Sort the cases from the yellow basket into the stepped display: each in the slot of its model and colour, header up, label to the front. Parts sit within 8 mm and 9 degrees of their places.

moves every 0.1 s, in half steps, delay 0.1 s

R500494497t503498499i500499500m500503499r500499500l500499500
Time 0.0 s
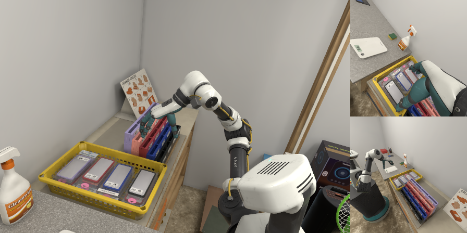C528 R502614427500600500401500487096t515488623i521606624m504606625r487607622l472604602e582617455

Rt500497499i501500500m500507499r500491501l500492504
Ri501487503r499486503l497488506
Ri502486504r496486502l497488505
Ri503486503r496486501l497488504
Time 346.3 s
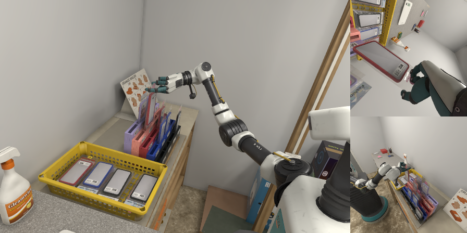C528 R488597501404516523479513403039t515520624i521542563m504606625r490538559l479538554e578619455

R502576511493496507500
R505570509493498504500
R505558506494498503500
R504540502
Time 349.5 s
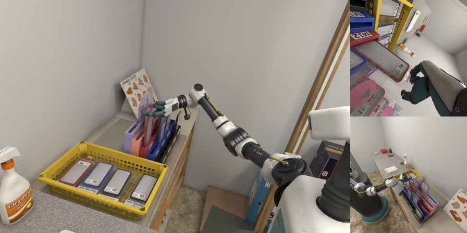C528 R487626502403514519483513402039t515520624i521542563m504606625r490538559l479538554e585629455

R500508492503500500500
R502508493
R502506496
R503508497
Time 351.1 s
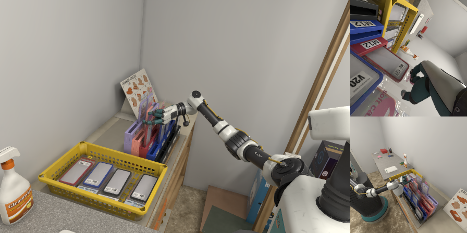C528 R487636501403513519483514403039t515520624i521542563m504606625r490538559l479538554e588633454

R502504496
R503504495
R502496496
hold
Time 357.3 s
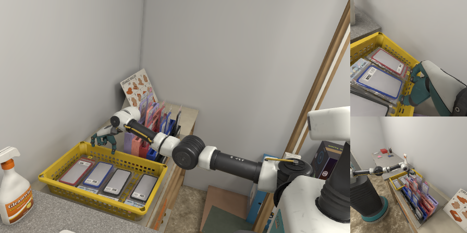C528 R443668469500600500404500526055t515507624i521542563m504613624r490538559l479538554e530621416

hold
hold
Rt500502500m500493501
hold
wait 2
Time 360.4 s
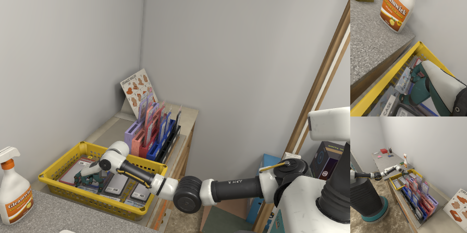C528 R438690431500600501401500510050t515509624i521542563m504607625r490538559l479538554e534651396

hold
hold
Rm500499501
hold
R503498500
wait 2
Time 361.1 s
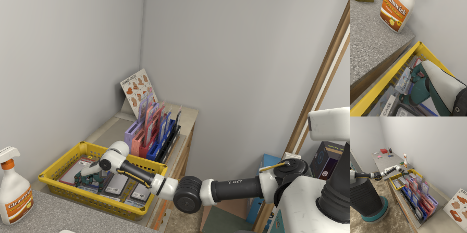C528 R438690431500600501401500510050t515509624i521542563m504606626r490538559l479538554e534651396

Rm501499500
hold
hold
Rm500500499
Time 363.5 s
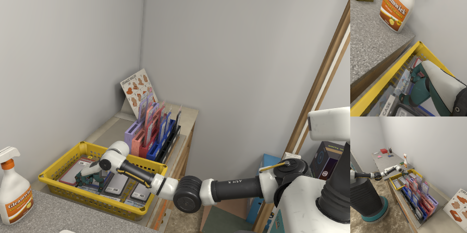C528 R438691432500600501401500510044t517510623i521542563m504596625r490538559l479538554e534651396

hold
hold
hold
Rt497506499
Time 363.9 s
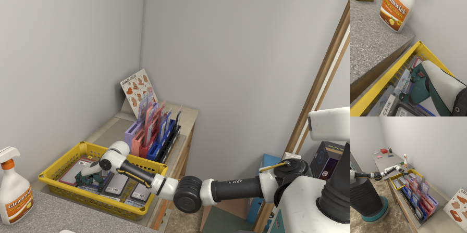C528 R438690432500600501401500510043t517512625i521542563m504597625r490538559l479538554e534651396

Rt496508499
Rt495510499
Rt496512499
R501494499499500501500t498514499
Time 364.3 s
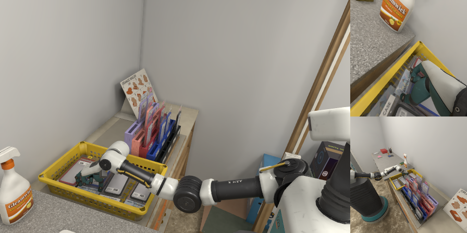C528 R438691432500600501401500510043t513512624i521542563m504598625r490538559l479538554e534651396

R501486499493500501500t501515499
R500474500486500502500
R497462503480502505500
R494456503476504506500
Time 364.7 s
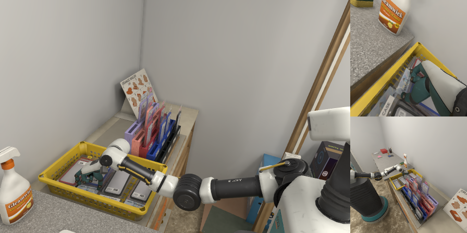C528 R438688432499600494401500510041t513515625i521542563m504601625r490538559l479538554e533650398

R490452498474508507500
R488456492476508506500
R485460486476508506500
R484472476484508503500
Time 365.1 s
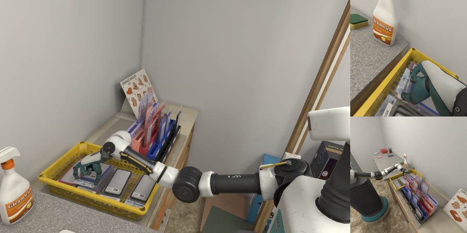C528 R435680431494597477401498515041t513516625i521542563m504601625r490538559l479538554e532645402

R486490467496506501500
R492502467504502499500
R498502480
hold
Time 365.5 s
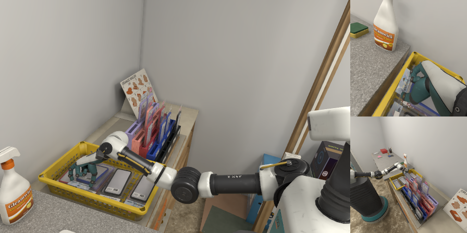C528 R432678425493596474402498519041t513516625i521542563m504601625r490538559l479538554e531644400

R501496499501500501500
hold
hold
hold
R503496497
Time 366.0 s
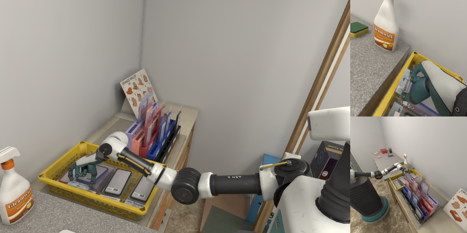C528 R432678426492596474402497519041t513516625i521542563m504601625r490538559l479538554e531645400

Rt504485500m500511498
Rt507481499
Rt508481499
Rt501492499m500507499
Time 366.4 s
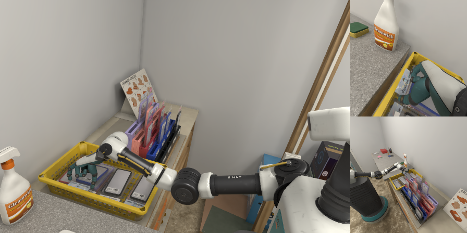C528 R432678426492596474402497519059t518502625i521542563m504610623r490538559l479538554e531645400

Rt497503500m500502501
Rt495507500
Rm500501501
Rt499504500
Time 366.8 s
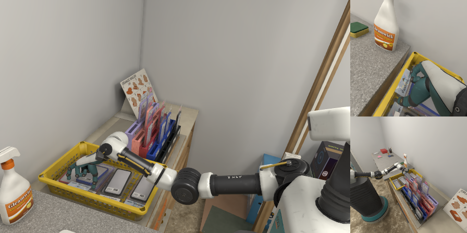C528 R432678426492596474402497519060t516503624i521542563m503613624r490538559l479538554e531645400

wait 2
R502498493506500497500
R500498492511500498500
R499500487517498495500
R502500487519498494500
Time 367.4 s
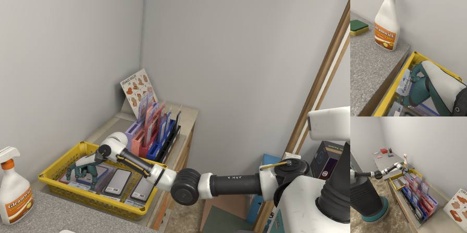C528 R432679425493597478402498519058t515505624i521542563m503615624r490538559l479538554e531645398

R501500486519498494500
R502500487520500495500
R502500487520500495500
R502502487519498494500
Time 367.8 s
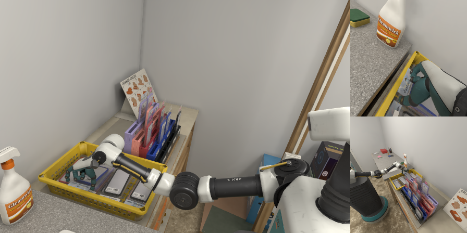C528 R432680424497600491402499517058t515505624i521542563m503615624r490538559l479538554e530645394

R500512492514498495500
R502522496
R503518497
hold
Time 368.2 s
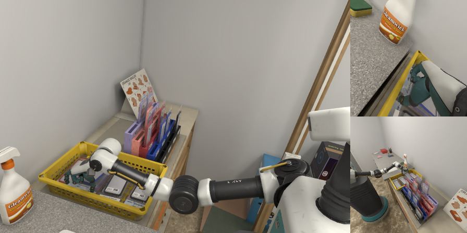C528 R432682423500600500401500516058t515505624i521542563m503615624r490538559l479538554e529646390

hold
hold
hold
Rt500511500m501492502
Rm500491502
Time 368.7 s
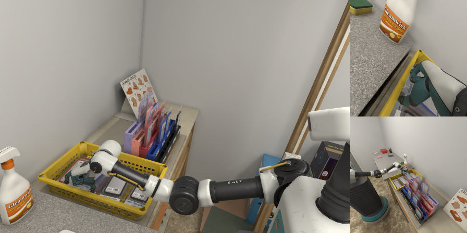C528 R432684423500600500401500517058t515505624i521542563m503615624r490538559l479538554e529646390

Rm500491502
Rm500491501
Rt499504500m500491501
Rt499506500m500491501
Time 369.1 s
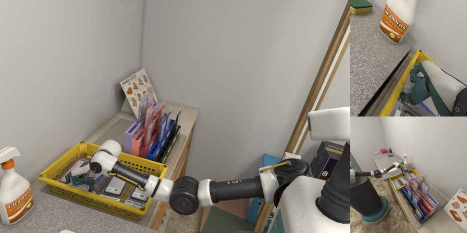C528 R432684423500600500401500516045t515514624i521542563m504605626r490538559l479538554e529646390

Rt499508500m500491501
Rt499510500m500491501
Rt499511500m501491501
Rt499511499
hold
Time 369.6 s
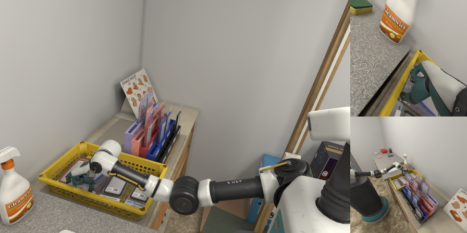C528 R432684423500600500401500516042t515516625i521542563m504603626r490538559l479538554e529646390

hold
R503490500499500501500
R501484501497500503500
R503474506493500504500
R502468509487500504500
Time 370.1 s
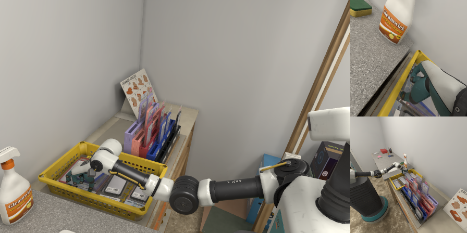C528 R432682423499600498401500516041t515517625i521542563m504604626r490538559l479538554e529646391

R505462514480500507500
R506460516477500510500
R507456523471500513500
R509456525468498512500
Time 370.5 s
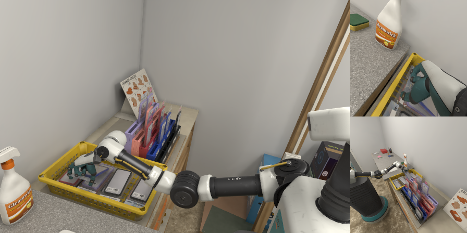C528 R433675426494599485401497517041t515517625i521542563m504604626r490538559l479538554e530645396

R510452529465498515500
R511452530464500514500
R512448535464500514500
R512448535465500512500
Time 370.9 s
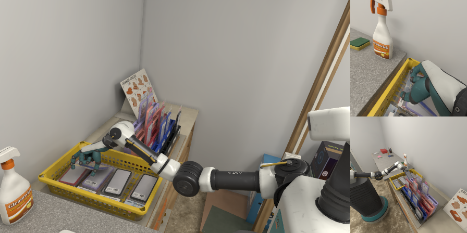C528 R434666431485591461402491518041t515517625i521542563m504604626r490538559l479538554e533643407

R512450535467500511500
R512454532470500508500
R511456528474500507500
R510460523478500506500
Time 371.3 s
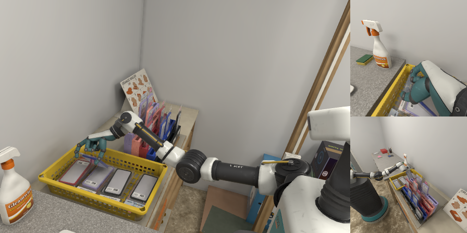C528 R436657438479579442403489520041t515517625i521542563m504604626r490538559l479538554e535637417

R509464519483500505500
R509464519486500505500
R509454519486502505500
R512442522486504505500
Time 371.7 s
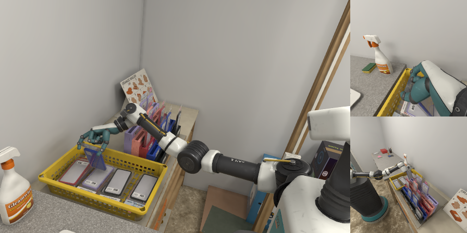C528 R437649442476570433403488521041t515517625i521542563m504604626r490538559l479538554e536630422

R516428526486506505500
R519416534486510505500
R522404539487514504500
R525400542489520502500
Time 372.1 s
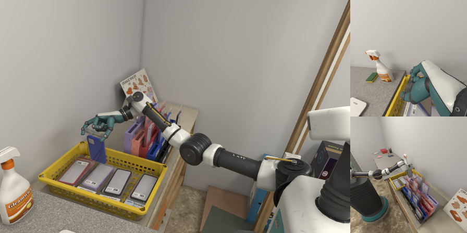C528 R439635449470562427405487528041t515517625i521542563m504604626r490538559l479538554e537624426

R530398543490526504500
R536400543491530502500
R541402543494534503500
R544404541494536503500
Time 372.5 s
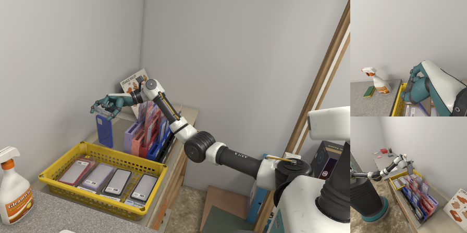C528 R445615459456557430412488546041t514517625i521542563m504604626r490538559l479538554e542625431

R549410537496538504500
R551414533496538504500
R552420528497538503500
R555422529496538504500
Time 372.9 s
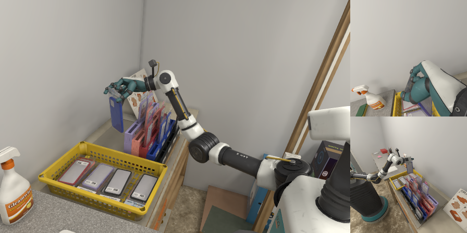C528 R454597467437553443428488568041t514517625i521542563m504604626r490538559l479538554e547627436

R557428524497538505500
R558434523497538505500
R560442522497538505500
R561448520497538505500
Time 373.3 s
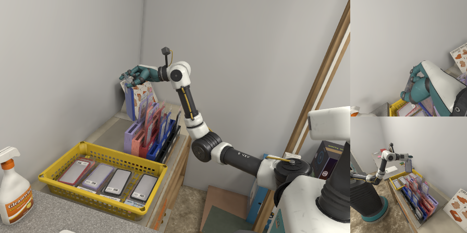C528 R464583474422550461449488585041t514517625i521542563m504604626r490538559l479538554e550628438

R564458521497540505500
R564466521497538508500
R563478519497538508500
R563490519497538508500
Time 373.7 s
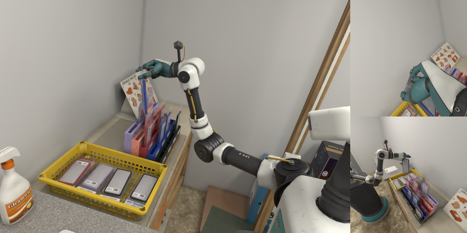C528 R477576480412545483475488596041t514517625i521542563m504604626r490538559l479538554e553630440

R560500519498538510500
R556512520498536513500
R548522521498536513500
R541530522496534514500
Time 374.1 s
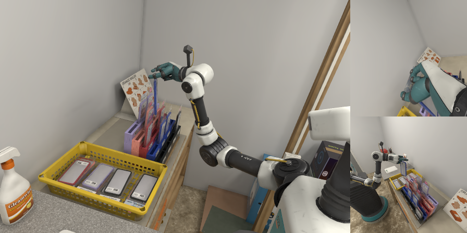C528 R488577485407537506502489599041t514517625i521542563m504604626r490538559l479538554e559635442

R531534520498532515500
R525532516499526514500
R516524509500518508500
R510512505500512506500
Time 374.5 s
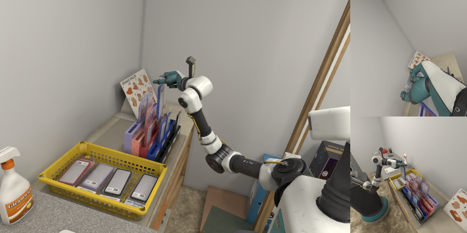C528 R494584490408529525524492597041t514517625i521542563m504604626r490538559l479538554e567644443

R503504500
R501502499
hold
hold
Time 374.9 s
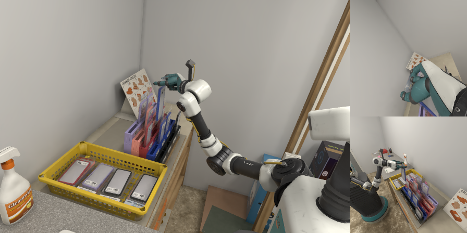C528 R495586491408527528528493596041t514517625i521542563m504604626r490538559l479538554e569646443

hold
hold
hold
hold
R500494494
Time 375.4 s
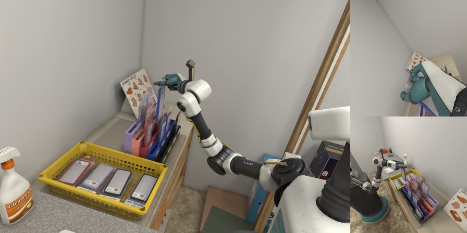C528 R495586491408527528527493596041t514517625i521542563m504604626r490538559l479538554e569646443

hold
hold
R500496497
hold
R502498496
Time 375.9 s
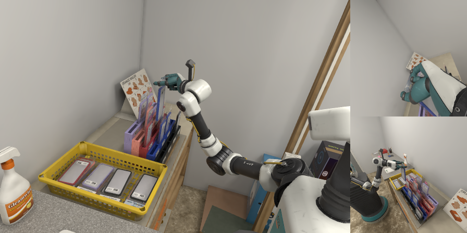C528 R495585491408527528527493596041t514517625i521542563m504604626r490538559l479538554e569646442

R502506496501500501500
R500518494503502503500
R499538496504502504500
R496558493504500504500
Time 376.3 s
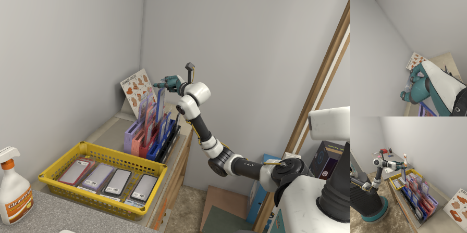C528 R495588491408526529528492596041t514517625i521542563m504604626r490538559l479538554e571647442

R498574491505500503500
R499578490507500502500
R499576490507500502500
R498572489506500500500
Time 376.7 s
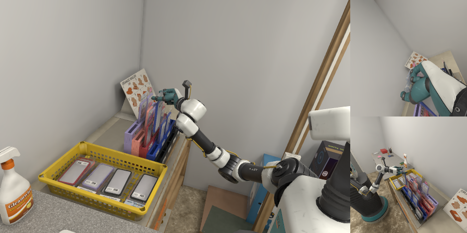C528 R494604490408523530529489595041t514517625i521542563m504604626r490538559l479538554e583655442

R498568489504500499500
R498566489504500499500
R498558491504500499500
R499548493504500499500
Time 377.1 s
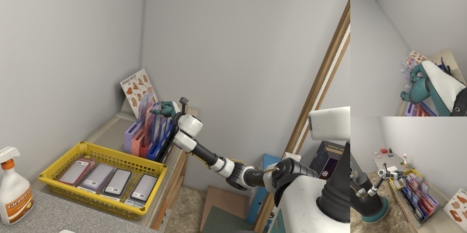C528 R494618488408522531529486595041t514517625i521542563m504604626r490538559l479538554e591661439

R500532494
R500518494
R499506496
R500502497
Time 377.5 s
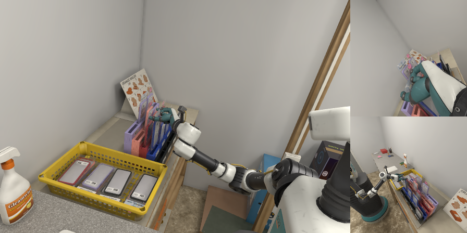C528 R494625488408522532529484594041t514517625i521542563m504604626r490538559l479538554e595665436

hold
R501496499501500499500
hold
hold
hold
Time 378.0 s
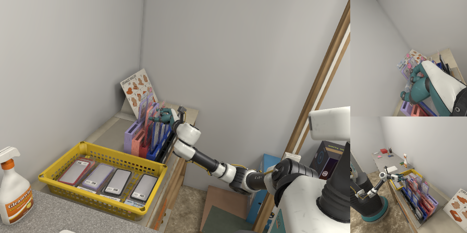C528 R494626488408522532529484594041t514517625i521542563m504604626r490538559l479538554e595665436

hold
R502494496
R502496496500498500500
R502502496
R500508497
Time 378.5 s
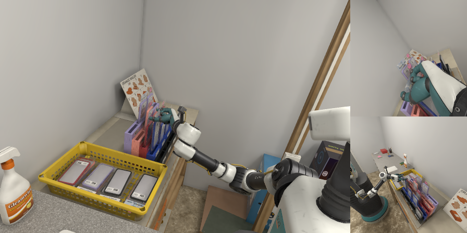C528 R494625488408522531528484595041t514517625i521542563m504604626r490538559l479538554e595664436

R500510497
R500510497
R500506494
R500504492499500501500
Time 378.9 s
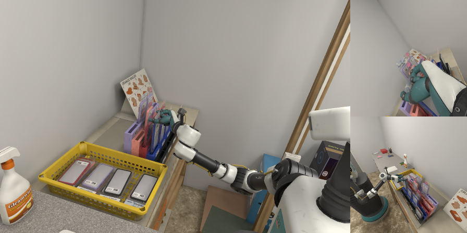C528 R494628488408523531528484595041t514517625i521542563m504604626r490538559l479538554e597665436

R499502493497500503500
R500504500496500501500
R503504506496500501500
R504504507496500501500
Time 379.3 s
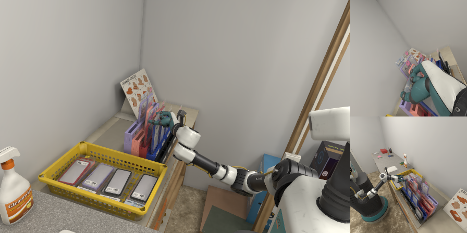C528 R493629487407522530528486595041t514517625i521542563m504604626r490538559l479538554e597666435

R504502507494500503500
R504502507494500503500
R504502507496500501500
R503504506496500501500
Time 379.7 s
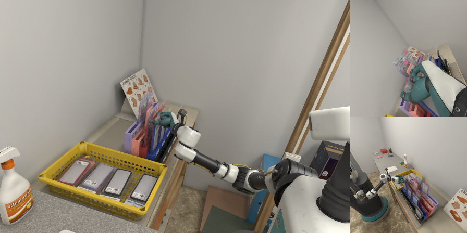C528 R494631490407522530528490595041t514517625i521542563m504604626r490538559l479538554e599664437

R501504504496500501500
R501506504
R501506504497500500500
R503506503
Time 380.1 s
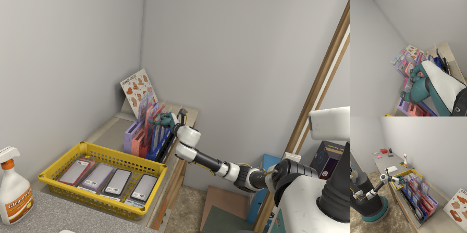C528 R494633491407522529528493596041t514517625i521542563m504604626r490538559l479538554e600663438

R504506499
R504506496
R506506495
R506506495
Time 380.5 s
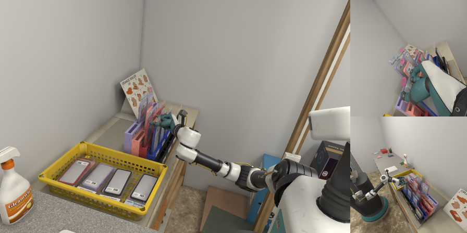C528 R495635492407523529528494596041t514517625i521542563m504604626r490538559l479538554e602663438

R507506496
R509506495
R509506495
R507506496
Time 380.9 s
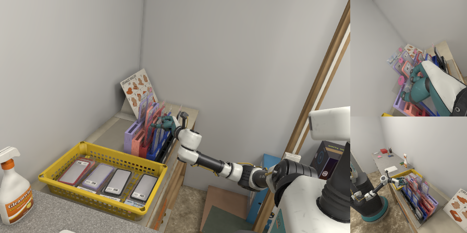C528 R496637491407523529528494596041t514517625i521542563m504604626r490538559l479538554e604662439

R503508497
R500508497
R497508497
R496508498
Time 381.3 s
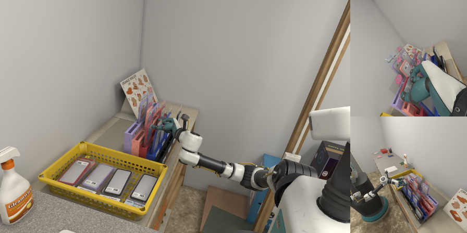C528 R497639491407523529528494596041t514517625i521542563m504604626r490538559l479538554e606662439

R496508498
R496508498
R495506497
R493506498
